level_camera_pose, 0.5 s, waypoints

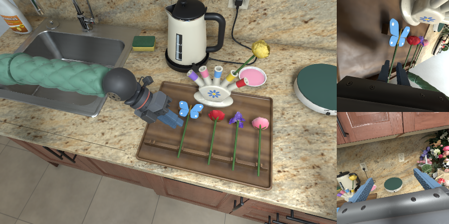R 419 277 94, 34 7 94, 94 -7 -34, 110. L -15 571 321, 68 71 -19, 68 -70 -19, 20. Camera 631, -6 84 54, 100 7 0
R605569274534507594594493466110 L496643330568571481568430481020

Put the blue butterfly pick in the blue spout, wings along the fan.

L503650328568571481568429481015
